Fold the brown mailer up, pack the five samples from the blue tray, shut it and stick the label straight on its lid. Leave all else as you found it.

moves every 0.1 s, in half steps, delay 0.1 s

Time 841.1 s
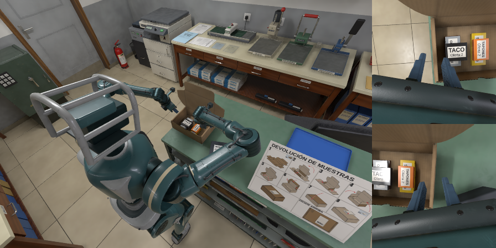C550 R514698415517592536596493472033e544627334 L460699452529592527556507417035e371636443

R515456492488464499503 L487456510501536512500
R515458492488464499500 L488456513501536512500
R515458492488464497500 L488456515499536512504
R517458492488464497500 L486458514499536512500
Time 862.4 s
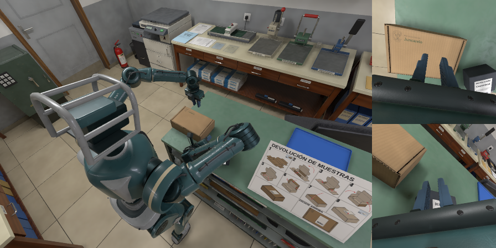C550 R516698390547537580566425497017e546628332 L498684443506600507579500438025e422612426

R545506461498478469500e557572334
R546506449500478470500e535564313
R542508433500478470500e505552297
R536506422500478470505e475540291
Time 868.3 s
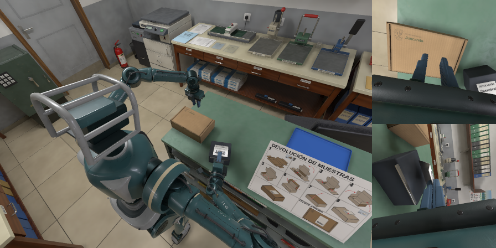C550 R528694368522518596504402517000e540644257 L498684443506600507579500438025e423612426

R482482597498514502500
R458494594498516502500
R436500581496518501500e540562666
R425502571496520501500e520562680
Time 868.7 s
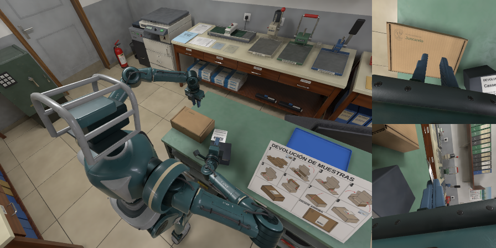C550 R522690387531519593507402518000e551656285 L498684443506600507579500438025e423612426

R427504572496520501500e494562681
R436504577496522501500e471560672
R439504583496522501500e452552659
R439506587496520501500e438544644
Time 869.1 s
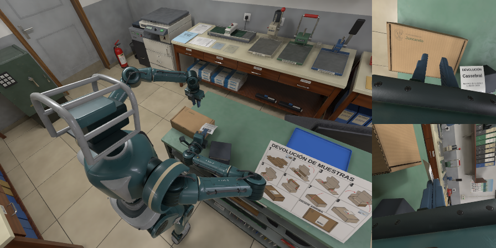C550 R507691403545523586511403520000e545668322 L498684443506600507579500438025e423612426

R441506587496520501500e426536628
R441506587498518502500e420528613
R439506589498512502500e420520597
R443506584498506502500e426512578
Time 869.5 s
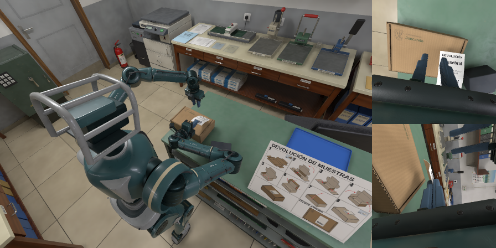C550 R493692425557526578515403521000e529675347 L498684443506600507579500438025e423612426

R465504552e454504543
R488502519502500500500
hold
hold
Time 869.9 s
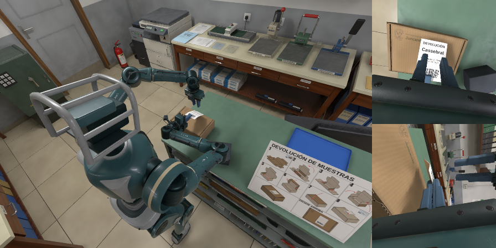C550 R488693431558526577516403521000e522675353 L498684443506600507579500438025e423612426

R500520498
R499540496500500500500
R497548492
R495542491 L500504500
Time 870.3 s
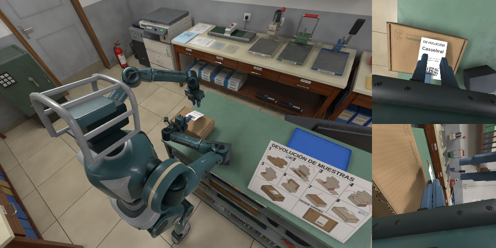C550 R488699430558526577516403521000e522679351 L498684443506600507579500438025e423612426

R493538491 L500532498500498500500
R493534491 L500562496
R495530493 L500578496
R497524496 L500578496500498500500
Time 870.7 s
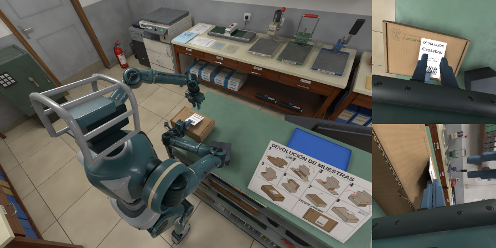C550 R486707429558526577516403521000e520682350 L498695442505600507579500439025e424617427

R498514498 L501578494
L501576494500498500500
L500562498
R500498498500500500514 L500542500
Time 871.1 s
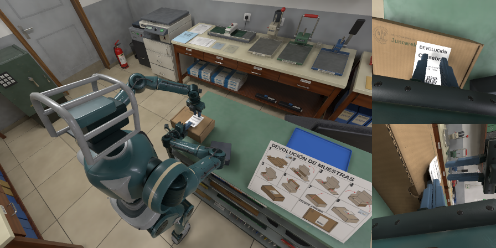C550 R486709428558526577516403521000e520683349 L498709441505600507580500440025e426626428

Re501494504 L500522500
hold
R500502502
hold
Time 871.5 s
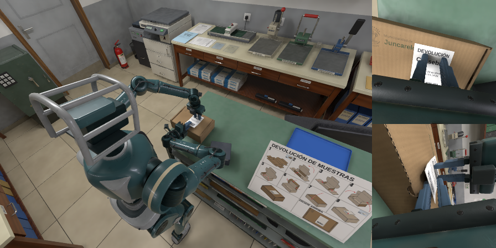C550 R486708428558525577515403520014e520682350 L498712441505600507580500440025e427627428

hold
R479500473
R458496447
R449500435
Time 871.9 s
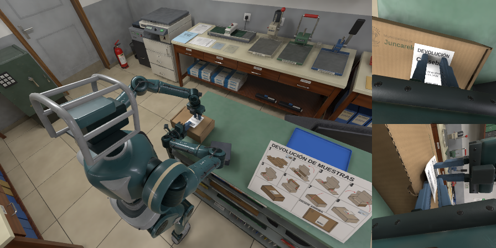C550 R482708422558526577515403521014e519684349 L498712441505600507580500440025e427627428

R458510445e480520500
R474538467e482520498
R493554493
R510542513
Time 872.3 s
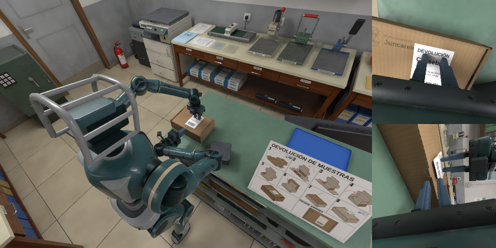C550 R476714415558526577515403520014e515689348 L498712441505600508580500440025e427627428

R517518522 L498508498
R514504518 L486510484e486504512
L474512469e474502519
R502500502 L465512459
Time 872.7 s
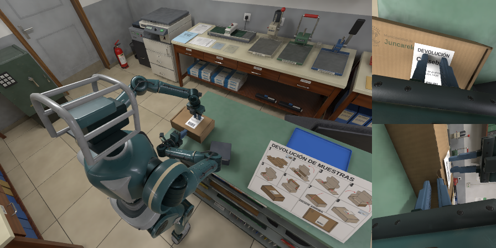C550 R478716418558526577516403520014e516689348 L496712439506599509580500440025e424627430

L465514457
L463514455
L463514455
L461514455496500503500
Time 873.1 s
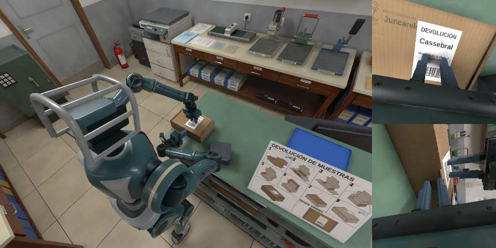C550 R478716418558526577516403521014e516689348 L490712432506599509580500440025e419623432

L464514461
L475514473
hold
hold
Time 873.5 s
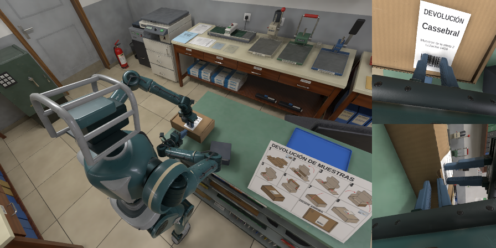C550 R478716418558526577515403521014e516689348 L485713426506599508580500440025e417621432

hold
L498500498
L503488504e500492498
L519484525e504496497
